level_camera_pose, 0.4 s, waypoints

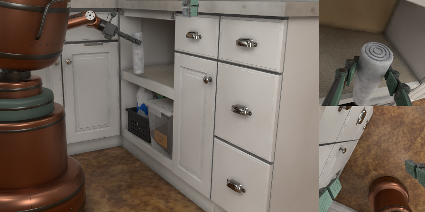R 108 52 1348, 0 100 0, -26 0 -97, 138. L -117 207 2012, 91 41 8, 11 -5 -99, 58. Camera 772, 0 27 96, 100 -1 0
R527513587500600500474500403138 L471552753591541508511495401058

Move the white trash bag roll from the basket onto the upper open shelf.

L498552754589541522524500403048
